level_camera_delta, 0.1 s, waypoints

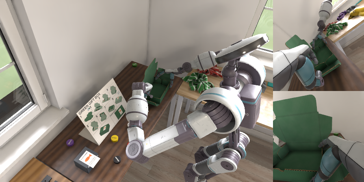R 262 1315 1493, -47 77 -44, -80 -15 59, 119, tips 21 -17 148, 35 133 151, 4 137 151. L 95 1219 1220, -2 99 17, -45 14 -88, 16, tips 24 -32 133, 25 -84 135, 9 -54 93. Base. Camera 1361, 1 69 72, 100 -1 0

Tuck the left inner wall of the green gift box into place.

R501508499497499497500t500500500i495498500m502496501 L457493442510501485501t500500499i500500500m500500500 B500500500
